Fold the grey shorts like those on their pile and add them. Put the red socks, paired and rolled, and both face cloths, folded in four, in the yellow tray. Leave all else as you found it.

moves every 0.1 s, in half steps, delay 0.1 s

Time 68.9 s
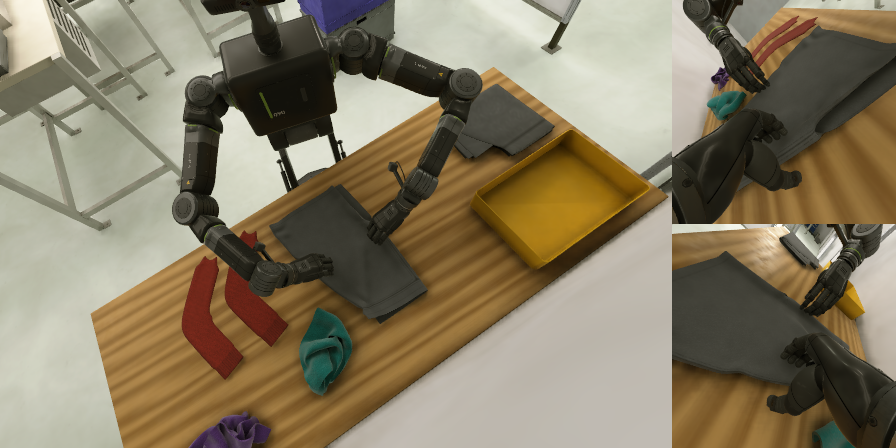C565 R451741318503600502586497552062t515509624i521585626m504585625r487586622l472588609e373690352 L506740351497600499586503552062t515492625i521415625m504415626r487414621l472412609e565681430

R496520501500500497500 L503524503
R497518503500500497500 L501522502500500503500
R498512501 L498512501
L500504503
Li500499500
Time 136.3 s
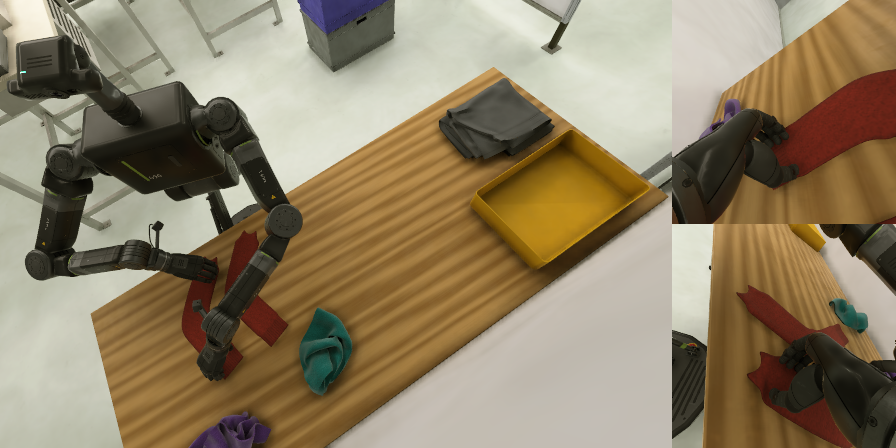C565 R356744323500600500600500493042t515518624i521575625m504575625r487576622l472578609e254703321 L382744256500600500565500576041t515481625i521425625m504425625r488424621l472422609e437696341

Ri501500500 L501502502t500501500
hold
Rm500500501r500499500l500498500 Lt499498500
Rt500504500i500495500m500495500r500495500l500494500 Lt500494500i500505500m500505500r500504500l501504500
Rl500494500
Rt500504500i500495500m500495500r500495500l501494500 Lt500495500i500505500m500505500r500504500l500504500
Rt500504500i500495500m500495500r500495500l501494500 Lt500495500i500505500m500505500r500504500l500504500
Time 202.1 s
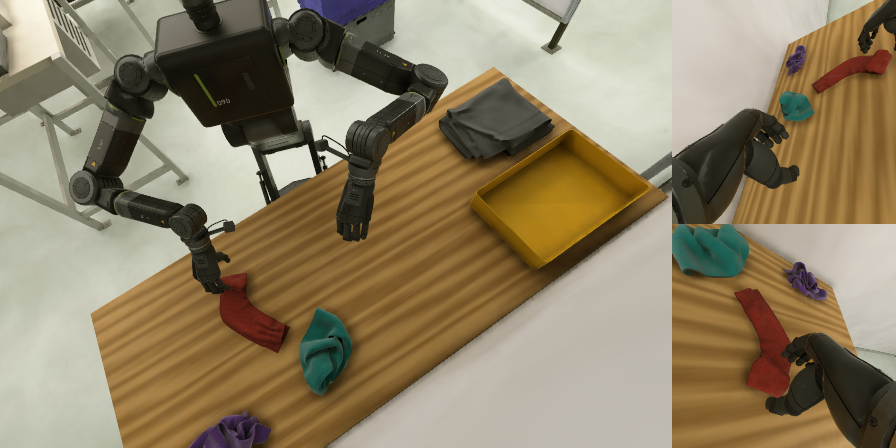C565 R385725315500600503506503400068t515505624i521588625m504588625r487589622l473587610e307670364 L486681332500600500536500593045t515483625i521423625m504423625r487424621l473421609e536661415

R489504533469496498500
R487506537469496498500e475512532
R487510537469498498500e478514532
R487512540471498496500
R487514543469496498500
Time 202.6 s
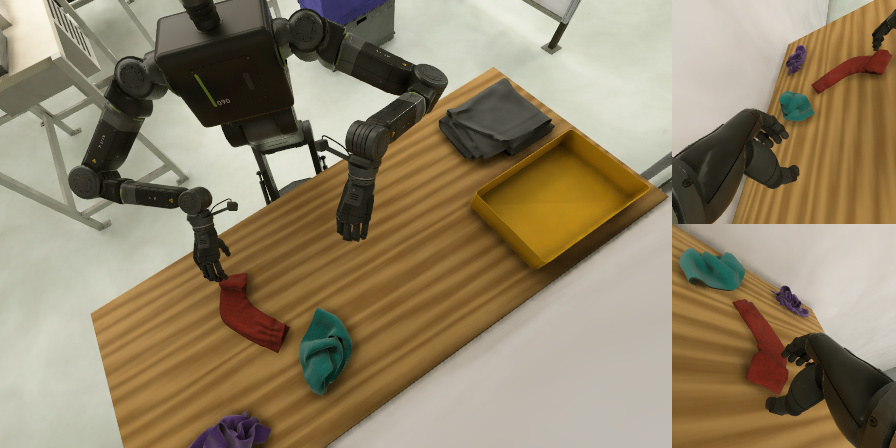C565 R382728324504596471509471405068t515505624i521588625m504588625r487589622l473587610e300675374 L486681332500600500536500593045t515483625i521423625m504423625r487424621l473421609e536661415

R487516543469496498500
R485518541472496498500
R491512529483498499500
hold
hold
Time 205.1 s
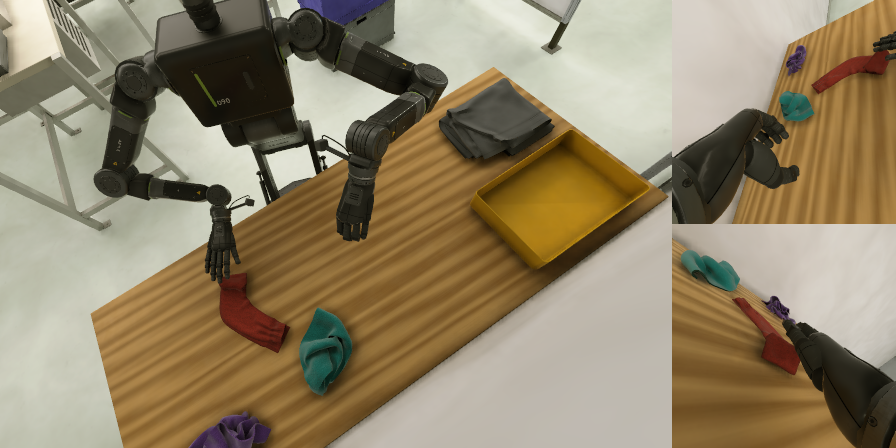C565 R382745329503587451504451413030t556603575i527643597m504653602r482645598l460623585e306688381 L486681332500600500536500593045t515483625i521423625m504423625r487424621l473421609e536661415

R505538493
R505538493499504498500
R502538493
R498536494e516510497
R499522496
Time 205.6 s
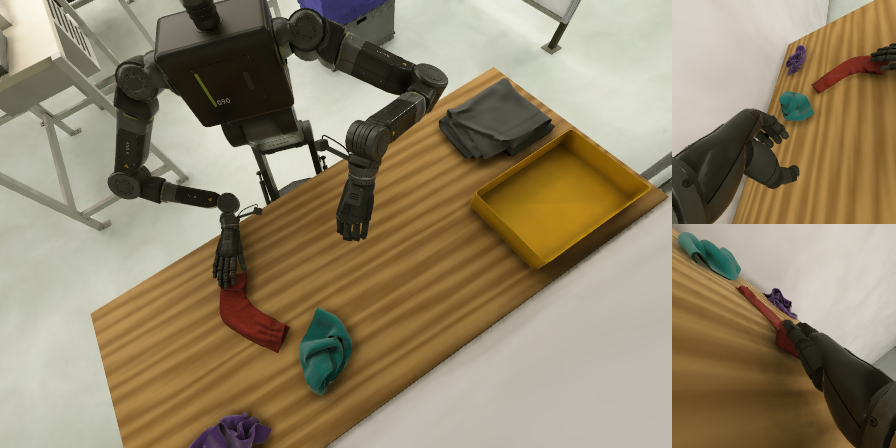C565 R383756327502587450502450413030t556603575i527643597m504653602r482645598l460623585e311693382 L486681332500600500536500593045t515483625i521423625m504423625r487424621l473421609e536661415

hold
hold
hold
R497498490498496501500
R496498480498490501500
R496498474500488500500
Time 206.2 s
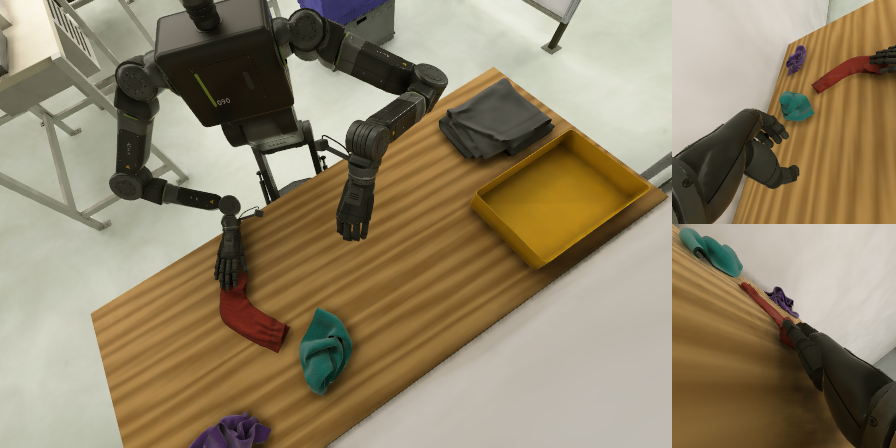C565 R383756324503586450505449414030t556603575i527643597m504653602r482645598l460623585e311692381 L486681332500600500536500593045t515483625i521423625m504423625r487424621l473421609e536661415

R496498474502488499500
R496498474500488500500
R498498473500488500500
R499498474500490500500
R499498474500490500500
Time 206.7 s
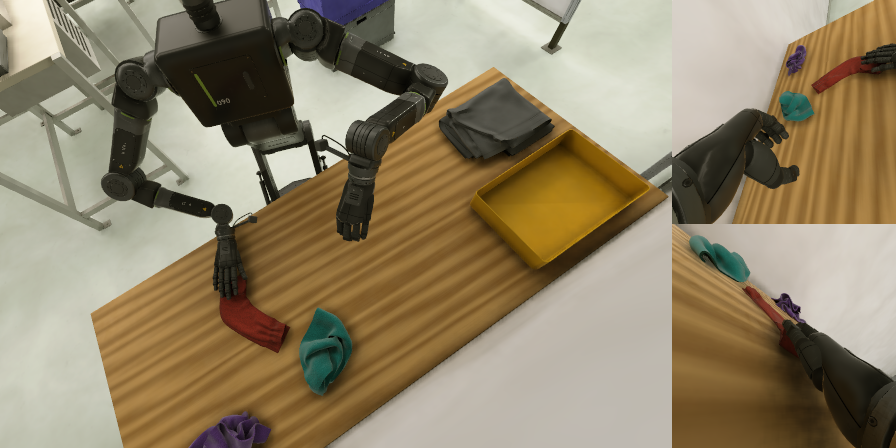C565 R383757317508587451514450415030t556603575i527643597m504653602r482645598l460623585e309688379 L486681332500600500536500593045t515483625i521423625m504423625r487424621l473421609e536661415

R499498474500488500500
R501498476500488500500
R502498475500488500500
R504498473499488498500e500488484
R502498475499488498500
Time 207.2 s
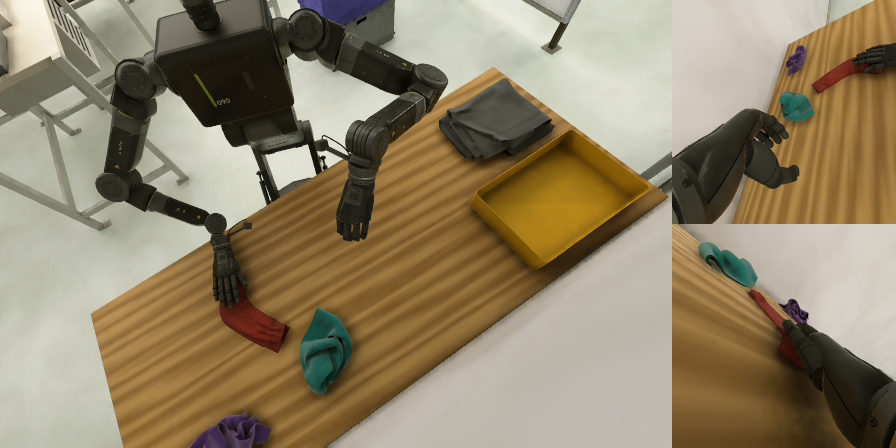C565 R384757309514587452524450417030t556603575i527643597m504653602r482645598l460623585e308685375 L486681332500600500536500593045t515483625i521423625m504423625r487424621l473421609e536661415

R502498475500488500500
R502498475500490500500
R503496476500490500500
R502498487
hold
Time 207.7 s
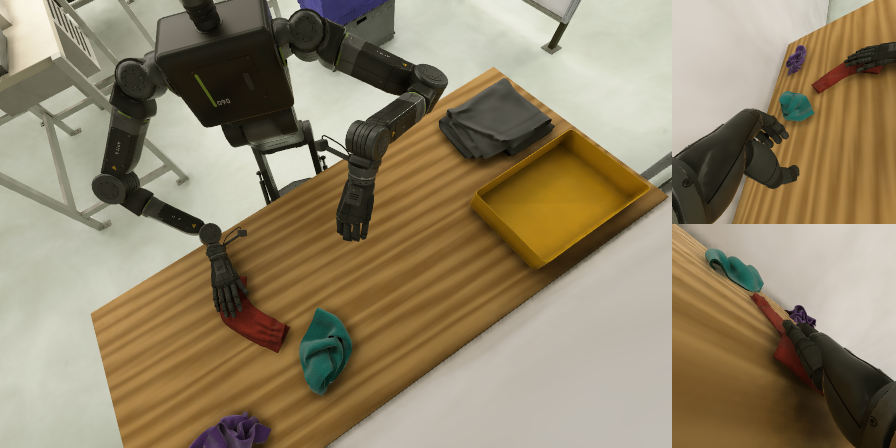C565 R385757303518587453531450419030t556603575i527643597m504653602r482645598l460623585e309683373 L486681331500600500536500593045t515483625i521423625m504423625r487424621l473421609e536661415

R501498502
hold
hold
hold
R498474501
R498450501
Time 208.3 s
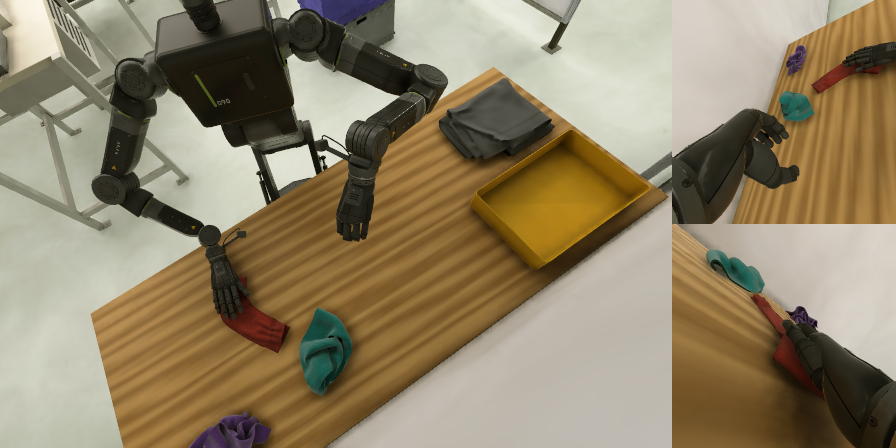C565 R385753303518587453531450419030t556603575i527643597m504653602r482645598l460623585e308682373 L486681331500600500536500593045t515483625i521423625m504423625r487424621l473421609e536661415

R498442501503500500500e478464487
R500444500510502502500
R499446498517504504500
R499448498522504507500
R498452501523504509500
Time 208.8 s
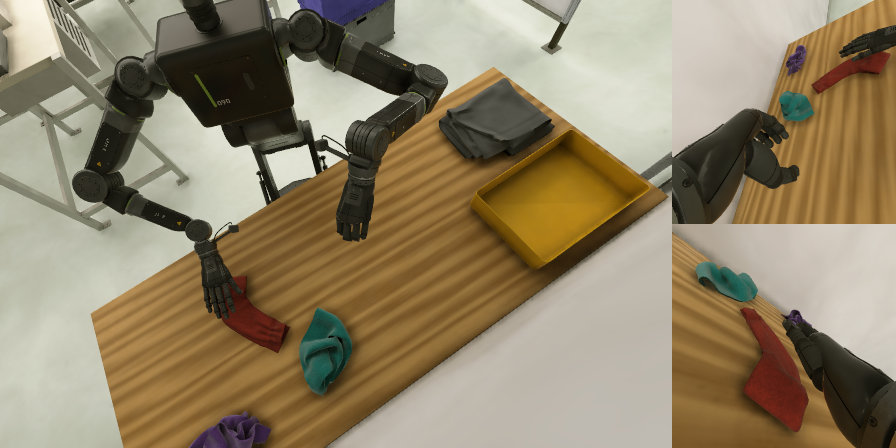C565 R384740303514592463531460414030t556603575i527643597m504653602r482645598l460623585e303672368 L486681332500600500536500593045t515483625i521423625m504423625r487424621l473421609e536661414

R496454501526504509500
R494456502526504509500
R494456502526506509500e501446473
R494460505525506508500
R493462504522504507500
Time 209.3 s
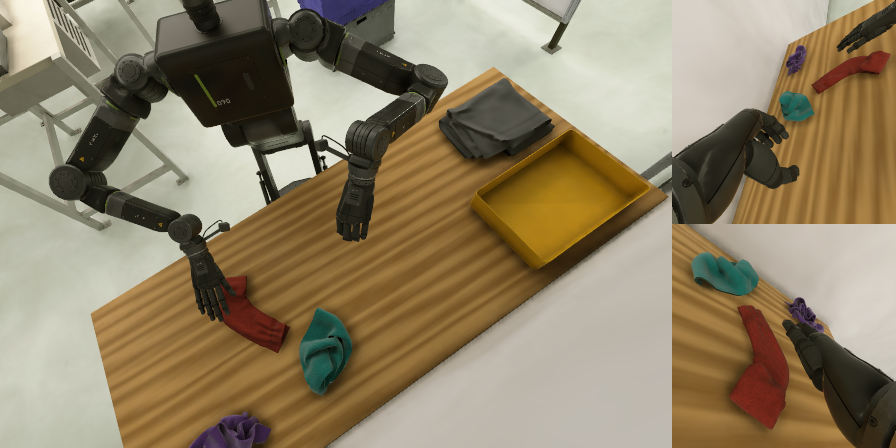C565 R383729304505599485529484406030t556603575i527643597m504653602r482645598l460623585e303658361 L486681331500600500536500593045t515483625i521423625m504423625r487424621l473421609e536661415

R494478505515502505500
hold
hold
hold
Rt502499500i500499502
Rt517482511i498492510m500494507r501498502
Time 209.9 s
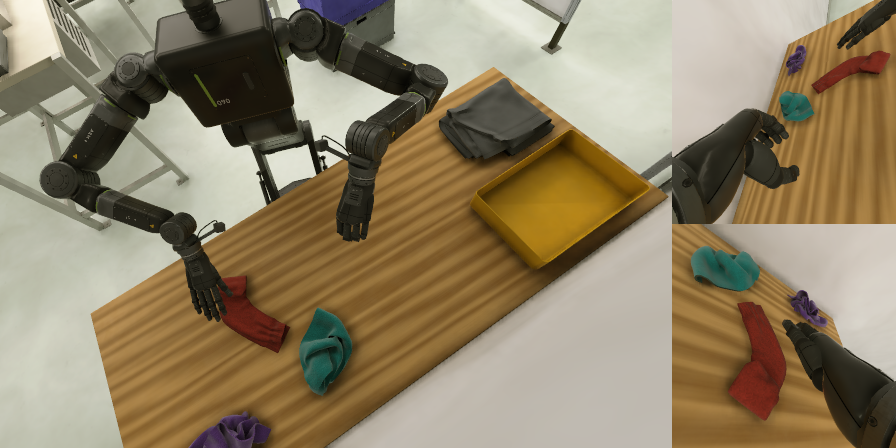C565 R382726305503600492528491404030t557603575i527643597m504653602r482645598l460623585e303656360 L486681331500600500536500593045t515483625i521423625m504423625r487424621l473421609e536661415

Rt521454529i496477520m500479516r502490510l502497504
Rt501425543i495468523m500469519r503482515l506490511
Rt458410540i496476515m500466514r504472518l509488513
Rt444428522i498486507m500476508r503480512l509487512
Rm500485503r502484507l505493506
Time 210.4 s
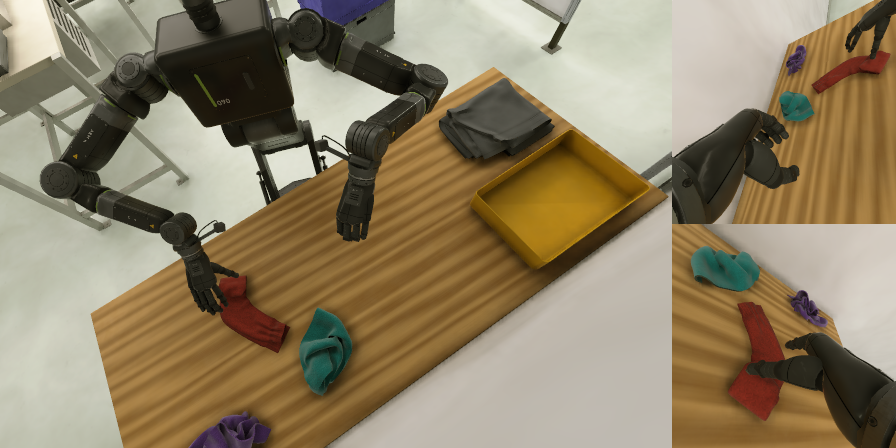C565 R382727305503600492528491404089t539507626i521607624m504614624r487617618l469611598e303656360 L486681331500600500536500593045t515483625i521423625m504423625r487424621l473421609e536661415

Rt481480497r501489504l503496503
Rt493492497l501497502
R502498496507500502500t494506500i500495501m500493500r500491501l501494504
R507500486518500506500t495514501i500489501m500488500r500488500l501490505
R510500481526498509500t497516501i500485501m500487500r500488500l501492504
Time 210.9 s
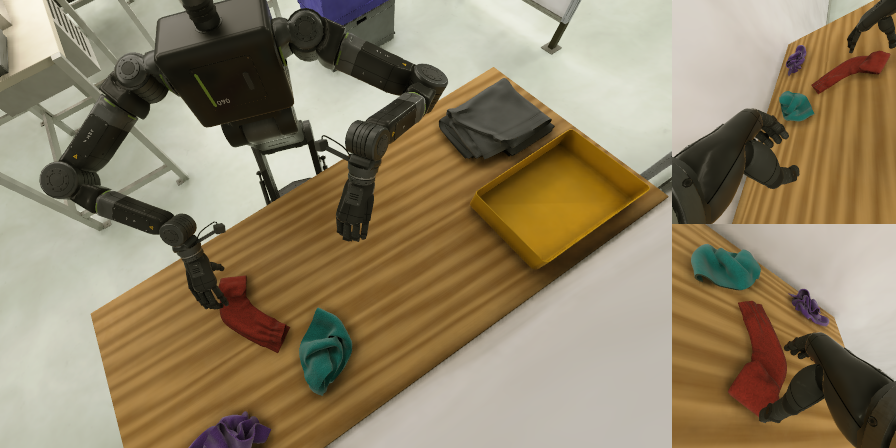C565 R383727303500600501528501404084t516499624i521597625m504598625r487599621l472599605e306654358 L486681332500600500536500593045t515483625i521423625m504423625r487424621l473421609e536661415

R510500481529498509500t499506500i500488500m500487500r500488500l501493503
R508502485529498509500t499504500i500495500m500494501r500494500l501494503
R505506488529498509500t500502500i500497500m500495500r500495500l500494503
R504508489529496509500t500505500i500498500m500500501r500497500
R504510489529496509500t500502500m500498500l500498501e550494473
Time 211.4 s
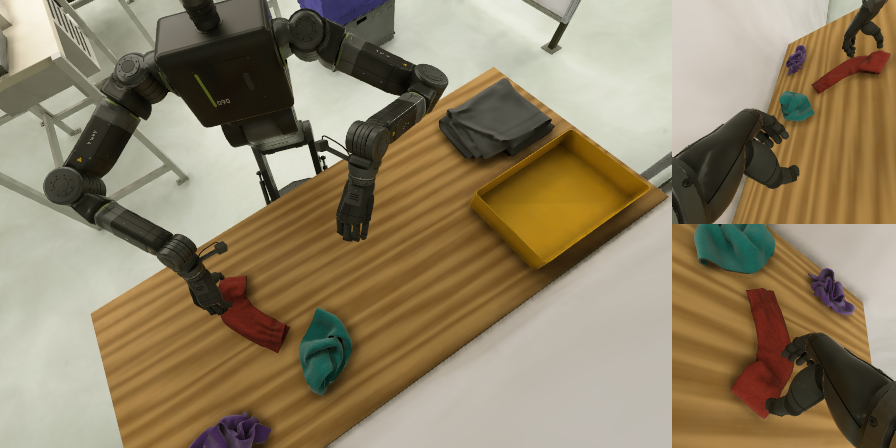C565 R384729300491596526530527408068t515506624i521588625m504589625r487589621l472591609e316651350 L486681331500600500536500593045t515483625i521423625m504423625r487424621l473421609e536661415

R503510492529498509500t500503500i500498500
R503512495528498511500t500499500i501500500
R502516496525498508500i500501500
R500520500521498506500i500501500
R498524504512500505500
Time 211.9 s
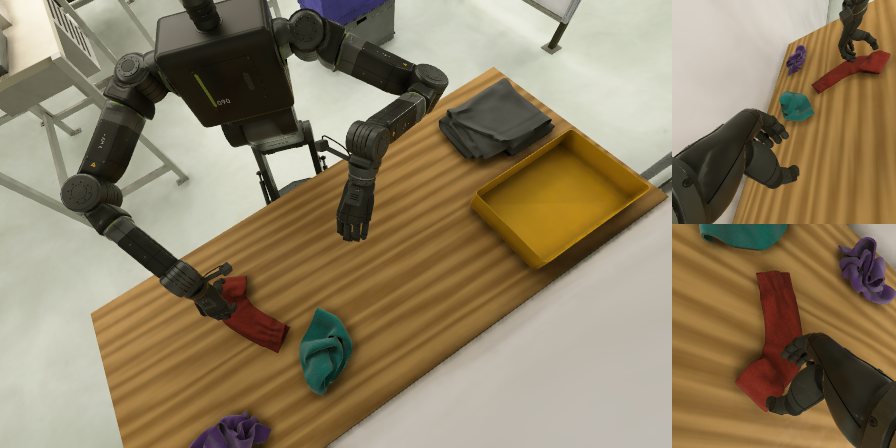C565 R385733299483586548528551419066t515506624i521588625m504588625r487588621l472590609e329653345 L486681331500600500536500593045t515483625i521423625m504423625r487424621l473421609e536661415

R497528505504500502500
R495524510
R495512512
R495502515
R496498517
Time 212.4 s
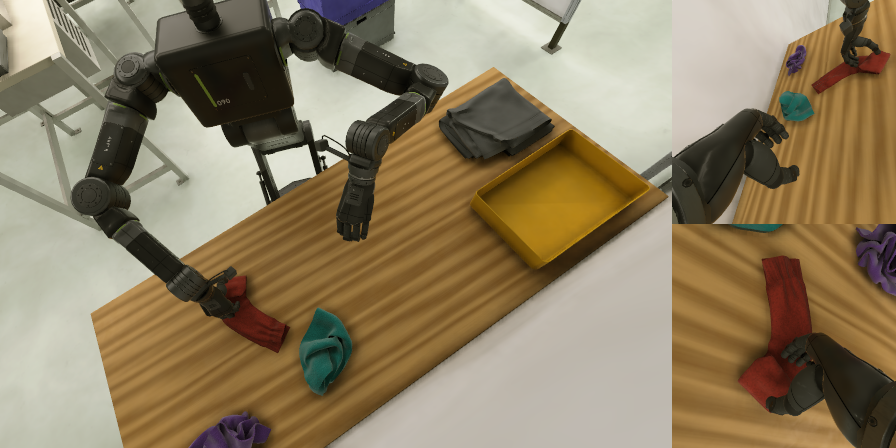C565 R384738302483585550528553420067t515506624i521588625m504588625r487588621l472590609e330656346 L486681332500600500536500593045t515483625i521423625m504423625r487424621l473421609e536661415

R496498517
R495498515
R495498515
R496498517
R496498517
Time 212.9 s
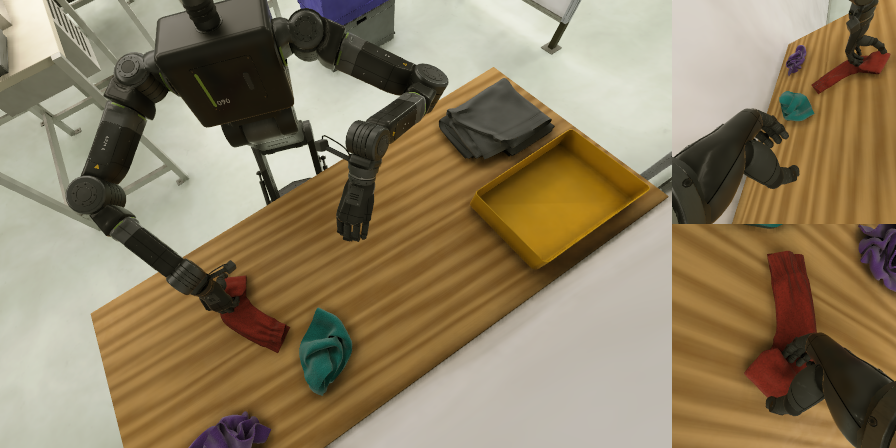C565 R383738306483585550528553420067t515506624i521588625m504588625r487588621l472590609e326656347 L486681331500600500536500593045t515483625i521423625m504423625r487424621l473421609e536661415

R496498517e492490499
R496498517e493494501
R497496515e490496503
R495498515
R495498515
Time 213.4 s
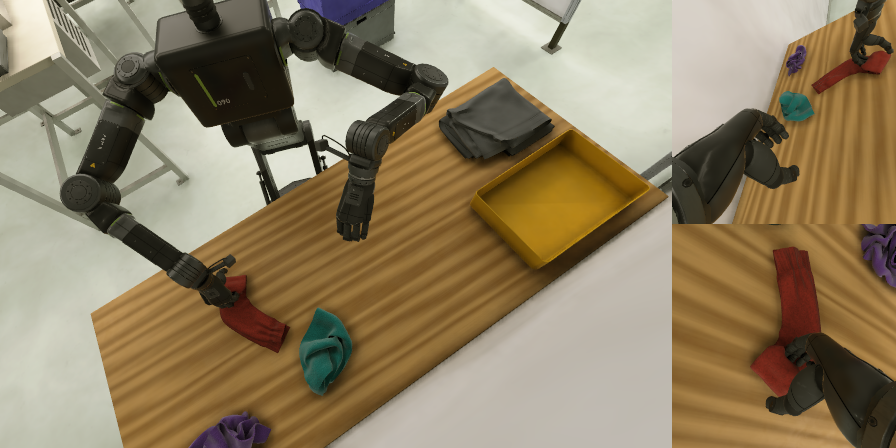C565 R382738310483585550528553420067t515506624i521588625m504588625r487588621l472590609e323654348 L486681331500600500536500593045t515483625i521423625m504423625r487424621l473421609e536661415

R496496517
R496498517
R496500511
R498498507
hold
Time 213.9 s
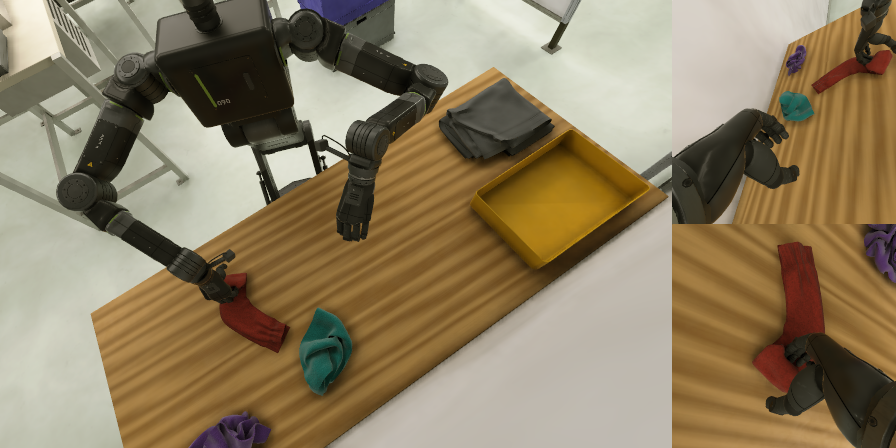C565 R382738313483585550528553420067t515506624i521588625m504588625r487588621l472590609e321654348 L486681332500600500536500593045t515483625i521423625m504423625r487424621l473421609e536661415

R498498501
hold
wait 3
R497500505489502496500
R497502508476502494500
R493504511471502491500
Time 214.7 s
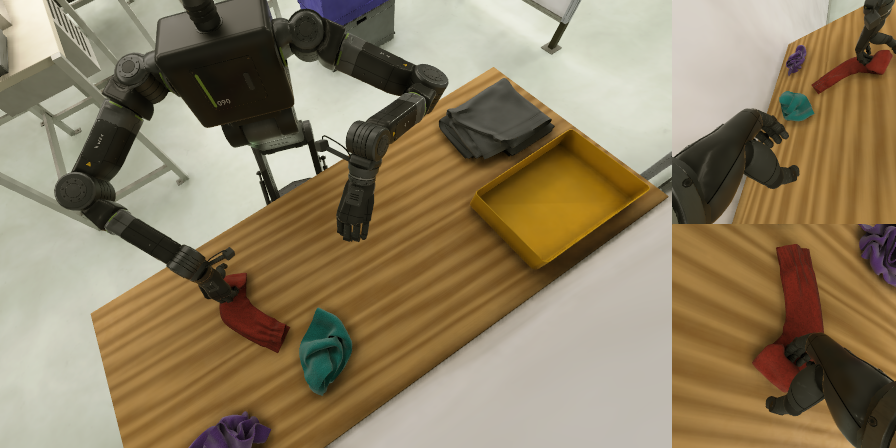C565 R382738313486591540529543414067t515506624i521588625m504588625r487588621l472590609e318654350 L486681331500600500536500593045t515483625i521423625m504423625r487424621l473421609e536661415

R495506512472504489500
R496506511472504489500
R498506510471502491500
R498508510472502492500
R499508508472504492500
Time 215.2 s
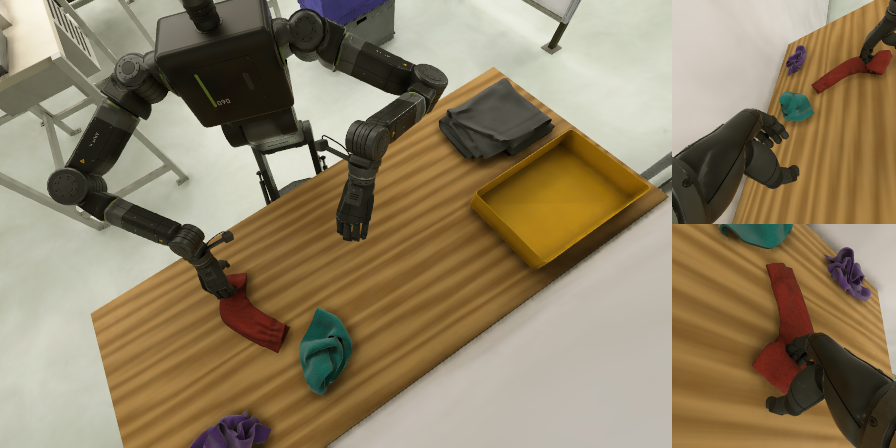C565 R381741315495599515529516406067t515506624i521588625m504588625r487588621l472590609e309657356 L486681331500600500536500593045t515483625i521423625m504423625r487424621l473421609e536661415

R499508508471504491500
R499508508471504491500
R498510507471502491500e485524523
R497512505474502494500
R498508504483502496500
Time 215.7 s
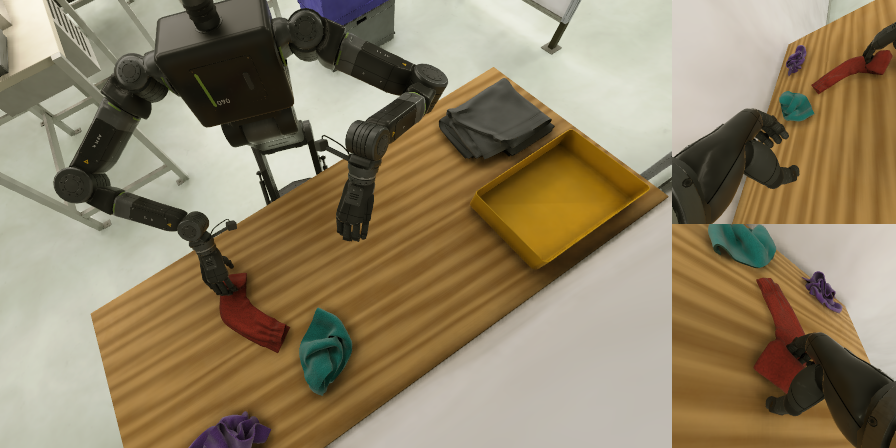C565 R381744315502599490526490404067t515506624i521588625m504588625r487588621l472590609e304664363 L486681332500600500536500593045t515483625i521423625m504423625r487424621l473421609e536661415

hold
hold
hold
R500504500t500506500i500495500m500495500r500495500l500496500
R500504497497500500500l500496500
R500504494t501506500i500495500m500495500r500495500l500497500
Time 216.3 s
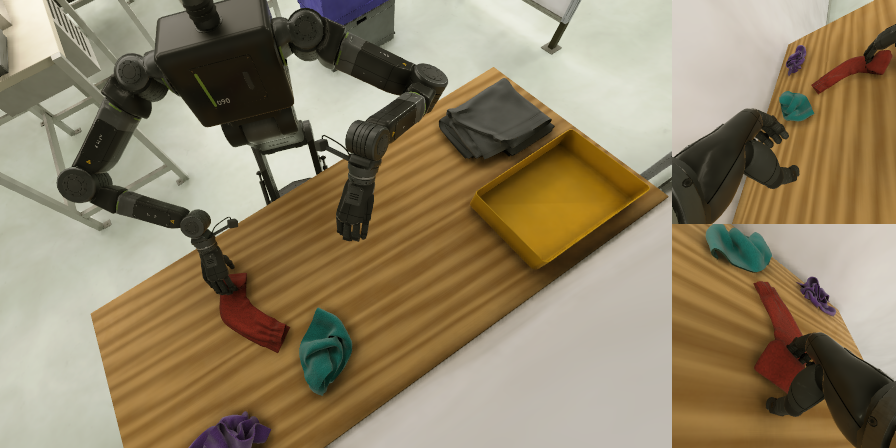C565 R382744315503599489526488404063t514506624i521584625m504584625r487584621l473585610e304665363 L486681332500600500536500593045t515483625i521423625m504423625r487424621l473421609e536661415

R499504493497500500500t501506500i500495500m500495500r500495500l500501499
R501504492496500498500i500495500m500495500r500495500l499503498
R501504492t501506500i500495500m500495500r500495500
R500504494496500501500t501506500i500495500m500495500r500495500l499508498
R499504493494500500500t501507500i500495500m500495500r500495500
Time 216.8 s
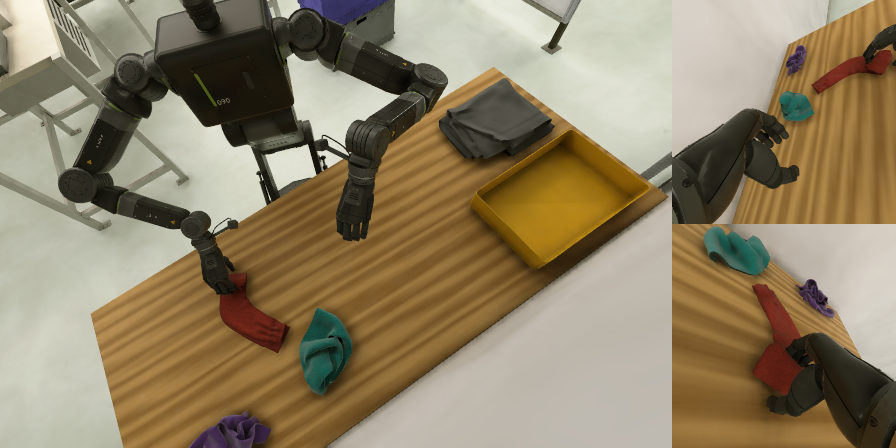C565 R382743313504599486526486405052t514509624i521576625m504576625r488576622l473586610e305665363 L486681332500600500536500593045t515483625i521423625m504423625r487424621l473421609e536661415

R499504493494500500500t500507501i500495500m500495500r500495500
R499506493494500500500i500495500m500495500r500495500
R500506494493500498500t500506500i500495500m500495500r500495500
R498508494493500498500i500495500m500495500r500495500
R498508491492500499500t501506500i500495500m500495500r500495500
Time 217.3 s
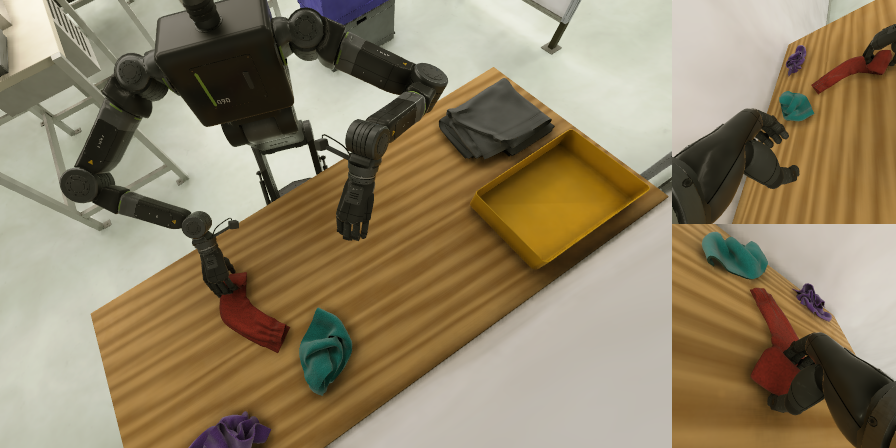C565 R383743312506598482526481405041t514512624i521568625m504568625r488568622l472590609e305666364 L486681332500600500536500593045t515483625i521423625m504423625r487424621l473421609e536661415

R498508491492500499500t501506500i500495500m500495500r500495500
R499508493490500498500t501506500i500495500m500495500r500495500
R499510493489502499500i500495500m500495500r500495500
R498510491487502498500t501507500i500495500m500495500r500495500
R498512491486500496500t501507500i500495500m500494500r500495500
